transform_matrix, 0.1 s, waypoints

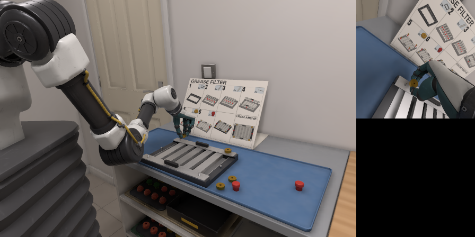R 529 -356 912, 0 0 -100, 86 -51 0, 18, tips 14 30 124, 24 63 125, 7 63 125, -10 43 56, -22 42 51. Base. Camera -397 -511 1284, 94 17 -30, 16 -98 -7
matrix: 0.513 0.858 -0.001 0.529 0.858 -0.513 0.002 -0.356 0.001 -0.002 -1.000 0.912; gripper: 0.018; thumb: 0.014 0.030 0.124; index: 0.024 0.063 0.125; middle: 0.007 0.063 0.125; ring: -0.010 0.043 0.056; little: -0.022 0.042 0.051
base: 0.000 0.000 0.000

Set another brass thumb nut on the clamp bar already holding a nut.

matrix: 0.513 0.858 0.000 0.532 0.858 -0.513 0.002 -0.338 0.001 -0.001 -1.000 0.912; gripper: 0.003; thumb: 0.016 0.054 0.115; index: 0.022 0.050 0.121; middle: 0.006 0.052 0.121; little: -0.021 0.042 0.051
